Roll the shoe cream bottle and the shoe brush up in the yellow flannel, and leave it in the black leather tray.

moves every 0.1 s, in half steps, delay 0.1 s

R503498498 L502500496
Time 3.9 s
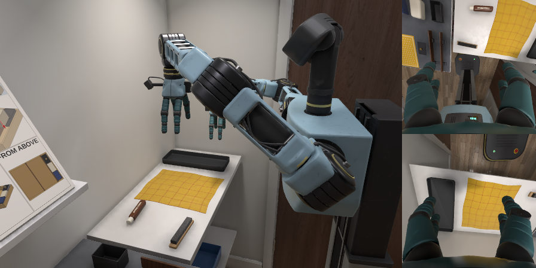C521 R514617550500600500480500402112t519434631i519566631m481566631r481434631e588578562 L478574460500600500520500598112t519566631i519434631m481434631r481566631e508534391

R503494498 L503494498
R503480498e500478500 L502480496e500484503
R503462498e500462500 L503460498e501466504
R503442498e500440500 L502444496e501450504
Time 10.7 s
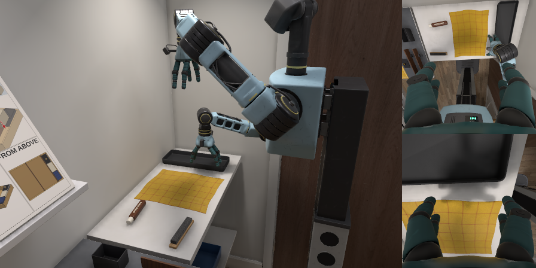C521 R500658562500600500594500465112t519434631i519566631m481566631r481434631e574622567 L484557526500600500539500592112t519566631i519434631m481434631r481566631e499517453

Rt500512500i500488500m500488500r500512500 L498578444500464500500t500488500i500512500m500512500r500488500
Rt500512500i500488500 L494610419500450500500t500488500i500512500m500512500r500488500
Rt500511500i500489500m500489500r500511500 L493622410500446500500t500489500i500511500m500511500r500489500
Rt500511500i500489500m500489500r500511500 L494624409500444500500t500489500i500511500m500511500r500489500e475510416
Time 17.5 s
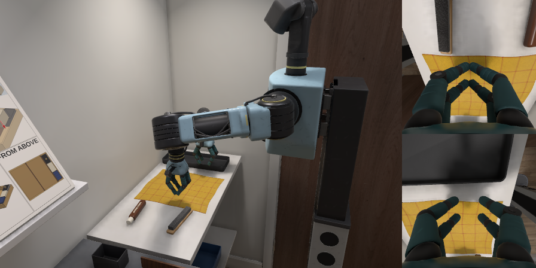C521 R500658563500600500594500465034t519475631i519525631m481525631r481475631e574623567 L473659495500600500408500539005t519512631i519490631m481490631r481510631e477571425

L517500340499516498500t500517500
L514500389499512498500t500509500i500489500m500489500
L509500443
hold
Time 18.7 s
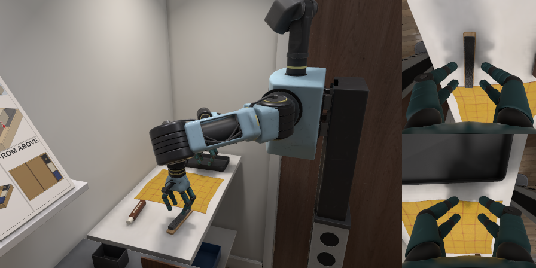C521 R500658562500600500594500465034t519475631i519525631m481525631r481475631e574623567 L475662474501600500411501545040t519529631i519472631m481472631r481529631e481570408

L502558499t500495500i500505500m500505500r500495500
L503538498t500495500i500505500m500505500r500495500
Lt500496501i500503501m500504501r500496501
Lt500496500i500504500r500496500
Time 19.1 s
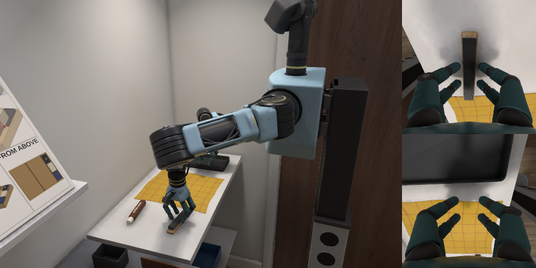C521 R500658562500600500594500465034t519475631i519525631m481525631r481475631e574623567 L475671473501600500411501545028t519523631i519478631m481478631r481522631e480573410

Lt500495500i500505500m500505500r500495500
Lt500495500i500505500m500505500r500495500
Lt500495500i500505500m500505500r500495500
Lt500498499i500502499m500503499r500498499
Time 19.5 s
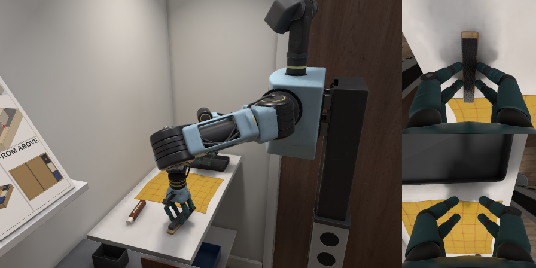C521 R500658562500600500594500465034t519475631i519525631m481525631r481475631e574623567 L475671473500600500411500545019t519518631i519482631m481482632r481518631e480573410

Lt500492497i500513495m500514495r500487495
Lt500485493i500524489m500524488r500477489
Lt500482492i500528486m500529485r500472486
hold
Lm500527486
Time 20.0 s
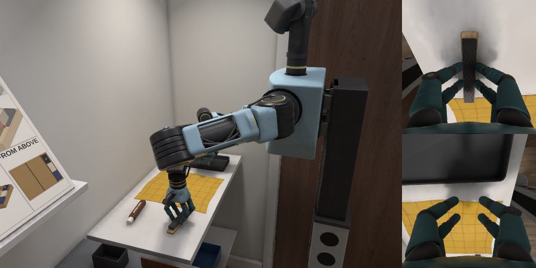C521 R500658562500600500594500465034t519475631i519525631m481525631r481475631e574623567 L475671473500600500411500545016t519516630i519484631m481484631r481516631e480573410

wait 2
L499470516
L498444534
L495432569500496500500
L492440596500494500500
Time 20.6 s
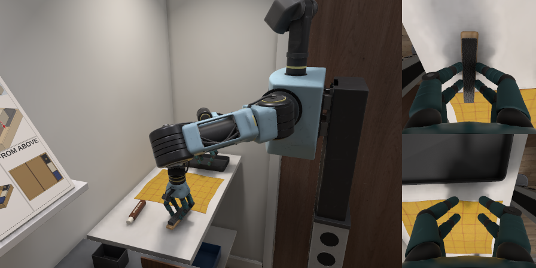C521 R500658562500600500594500465034t519475631i519525631m481525631r481475631e574623567 L474665478500600500411500545016t519516630i519484631m481484631r481516631e479571412

L490458626500492500500
L487476642500492500500e489506628
L488488654501492502500
L488494657501492502500
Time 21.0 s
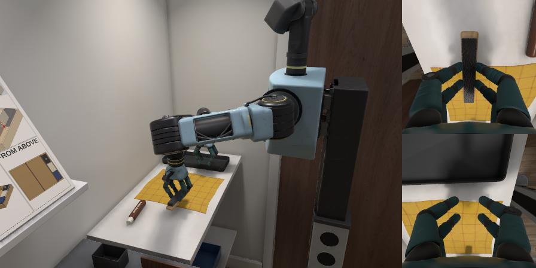C521 R500658562500600500594500465034t519475631i519525631m481525631r481475631e574623567 L472660499501600499409501541016t519516630i519484631m481484631r481516631e477572431

L488502657501492502500
L488512650501492502500
L492526632502492503500
L492536606502492503500
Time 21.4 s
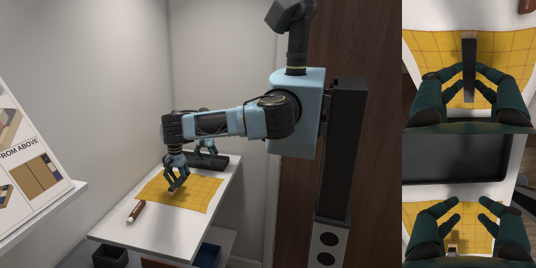C521 R500658562500600500594500465034t519475631i519525631m481525631r481475631e574623567 L469661524501600499407501537016t519516630i519484631m481484631r481516631e483577455

L496542571
L497542540
L500536517
L499530506t500487495i500521490m500521490r500479491
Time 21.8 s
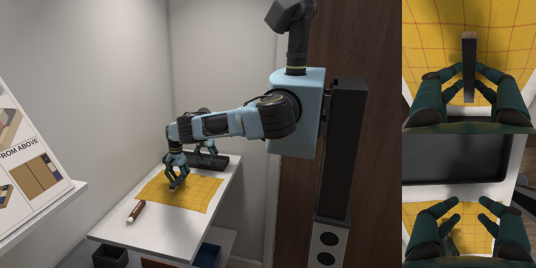C521 R500658562500600500594500465034t519475631i519525631m481525631r481475631e574623567 L469668534501600499406501534016t519516630i519484631m481484631r481516631e491583467

L500520500t500496498i500507497m500507497r500493497
L499512498t500501500i500499500m500499500r500501500
Lt500503500i500497500m500497500r500503500
L502502496t500505500i500495500m500495500r500505500
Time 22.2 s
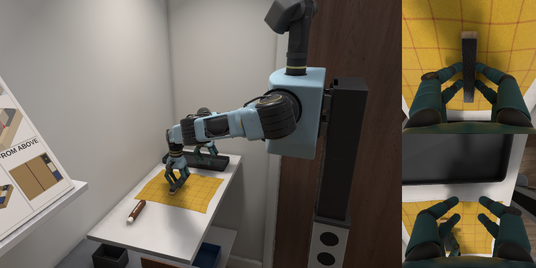C521 R500658562500600500594500465034t519475631i519525631m481525631r481475631e574623567 L468671534500600500406500535021t519519630i519481631m481481631r481519631e493585468

hold
Lt500502500m500496500
Lt500501500i500498500r500502500
Lt500501501i500498500
hold
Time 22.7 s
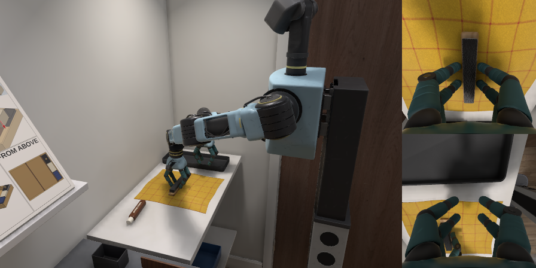C521 R500658562500600500594500465034t519475631i519525631m481525631r481475631e574623567 L468671534500600500406500535031t519523631i519477631m481477631r481523631e493585468

Lr500501500
Lt500501500
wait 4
L501498494
hold
hold
L502498496
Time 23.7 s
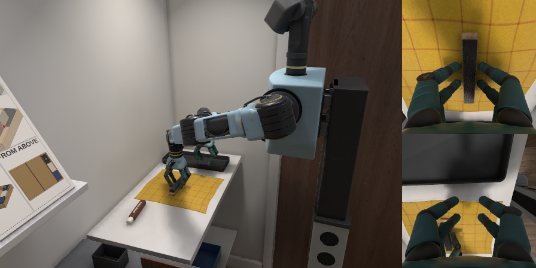C521 R500658562500600500594500465034t519475631i519525631m481525631r481475631e574623567 L468671533500600500406500535031t519524631i519477631m481477631r481523631e493585467

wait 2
L495470486t500506500i500494500m500493500r500506500
L482446473i500493500r500507500
L464434449502498499500t500505500
L449440429502494499500i500497500
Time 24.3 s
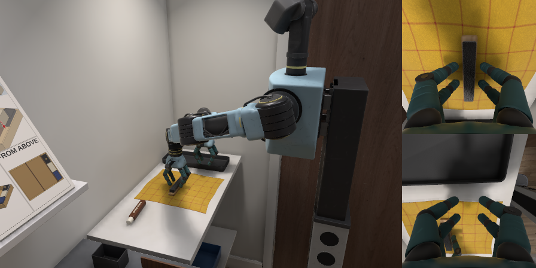C521 R500658562500600500594500465034t519475631i519525631m481525631r481475631e574623567 L466665530499600500406499534042t519529631i519471631m481471631r481529631e488581462

L431458409
L421474395499492498500
L413486388499492498500
L412494383499492498500
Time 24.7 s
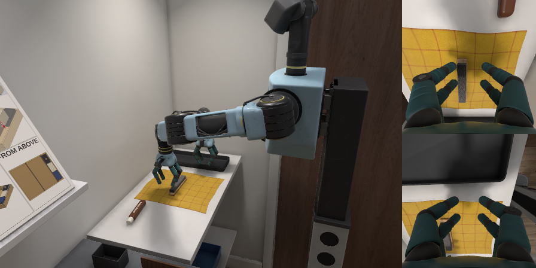C521 R500658562500600500594500465034t519475631i519525631m481525631r481475631e574623567 L454659515500600500405500531043t519530631i519470631m481470631r481530631e481577448

L412496383500494500500
L411498382500494500500
L411498382498494501500
L416498388498492501500
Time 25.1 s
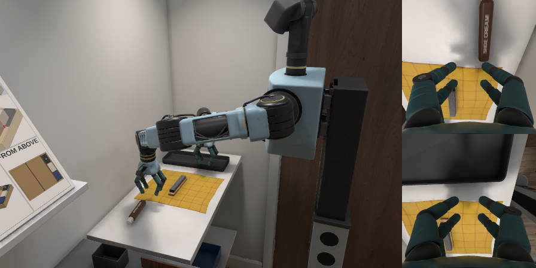C521 R500658562500600500594500465034t519475631i519525631m481525631r481475631e574623567 L441659499500600501404500528043t519530631i519470631m481470631r481530631e478576436

L441498419
L468498454
hold
hold
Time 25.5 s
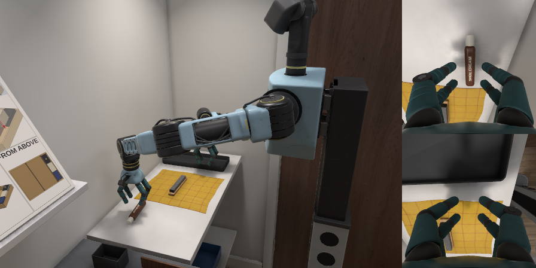C521 R500658562500600500594500465034t519475631i519525631m481525631r481475631e574623567 L431659486500600500403500525043t519530631i519470631m481470631r481530631e478576431

hold
hold
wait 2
L504500502
hold
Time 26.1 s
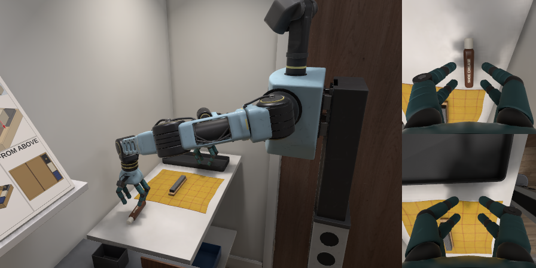C521 R500658562500600500594500465034t519475631i519525631m481525631r481475631e574623567 L431659486500600500403500525043t519530631i519470631m481470631r481530631e478576432

hold
hold
hold
L503526500
L506554501500498500500t500496500i500504500m500504500r500496500
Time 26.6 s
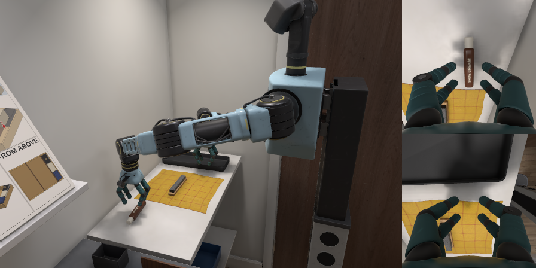C521 R500658562500600500594500465034t519475631i519525631m481525631r481475631e574623567 L431660486500600500403500525043t519530631i519470631m481470631r481530631e478577432

L506570501t500495499i500508499m500508499r500492499
L506568501t500496500i500504500m500504500r500496500
L503546500t500495500i500504500m500505500r500496500
L502524499i500504500m500504500r500496500
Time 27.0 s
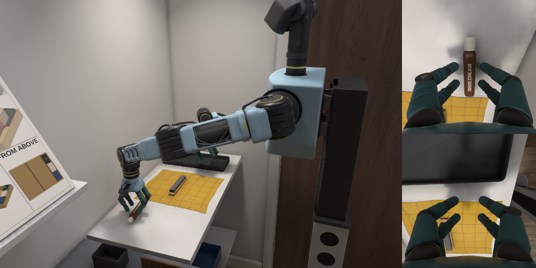C521 R500658562500600500594500465034t519475631i519525631m481525631r481475631e574623567 L432671487500600500403500524033t519525631i519475631m481475631r481525631e480583437

Lt500496500m500505500
Lt500495500i500504500m500505500r500496500
Li500504500m500504500r500496500
Lt500495500i500504500m500504500
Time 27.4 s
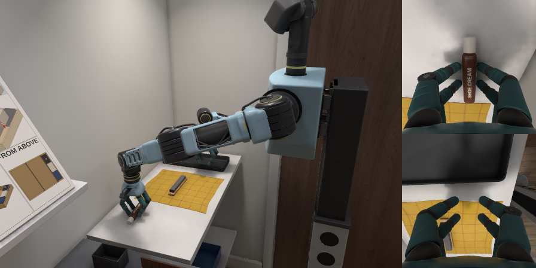C521 R500658562500600500594500465034t519475631i519525631m481525631r481475631e574623567 L432672487500600500403500524024t519520631i519479631m481480631r481521631e480583437

Lt500499500i500500501m500501500r500501500
Lt500493497i500511497m500511496r500490497
Lt500486494i500522491m500522491r500479492
Lt500481492i500529486m500529486r500472487
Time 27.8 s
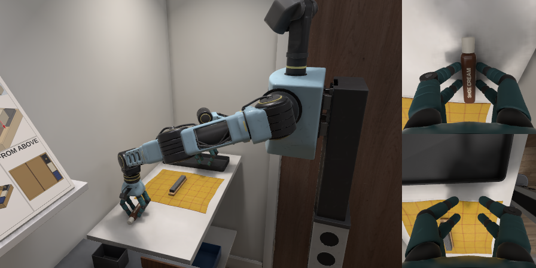C521 R500658562500600500594500465034t519475631i519525631m481525631r481475631e574623567 L432672487500600500403500524020t519517630i519481631m481482631r481519630e480583437

hold
L504498499
Li500527487m500527487
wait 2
L509470506
L521442514
L541428534500502500500
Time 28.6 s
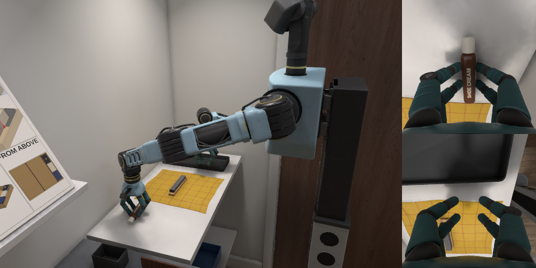C521 R500658562500600500594500465034t519475631i519525631m481525631r481475631e574623567 L433669488500600500403500524020t519517630i519481631m481482631r481518630e479581435

L564434552500504500500e490456493
L587452572500506500500
L602468586499508498500
L614484595500508497500
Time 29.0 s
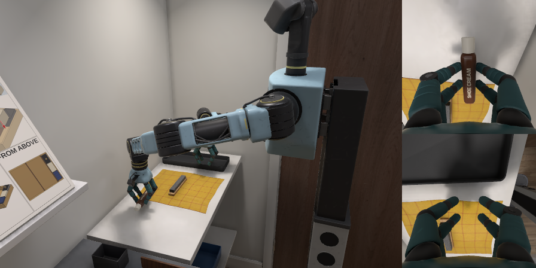C521 R500658562500600500594500465034t519475631i519525631m481525631r481475631e574623567 L444660498499600500404499526020t519517630i519481631m481482631r481518630e478575435

L617492599500508497500
L620498600502508499500
L619502598500508500500
L614510595500508500500
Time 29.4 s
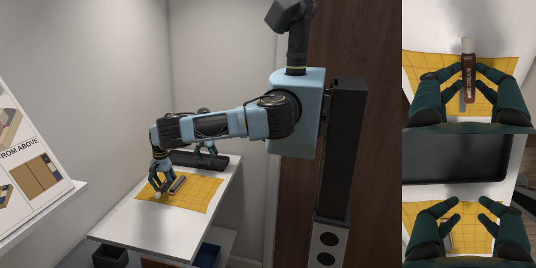C521 R500658562500600500594500465034t519475631i519525631m481525631r481475631e574623567 L460659512500600500405500530020t519517630i519481631m481482631r481518630e480575445

L603520587500508500500
L586534571502506499500
L564542552502504499500
L541544531
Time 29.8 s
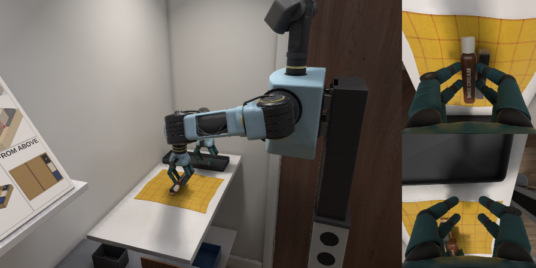C521 R500658562500600500594500465034t519475631i519525631m481525631r481475631e574623567 L477664527500600499406500534020t519517630i519481631m481482631r481518630e485579457

L522540516
L509534506
L504528499t500487495i500521491m500521491r500480492
Lt500496499i500508498m500507498r500493498
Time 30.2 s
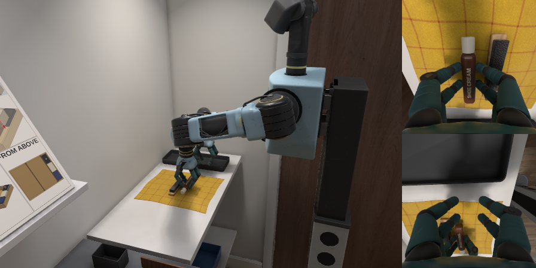C521 R500658562500600500594500465034t519475631i519525631m481525631r481475631e574623567 L480671529500600500406500534020t519517630i519481631m481482631r481519630e487583460

L500510497t500501500i500499500m500499500r500501500
Lt500503500i500497500m500497500r500503500
Lt500504500i500495500m500496500r500504500
hold
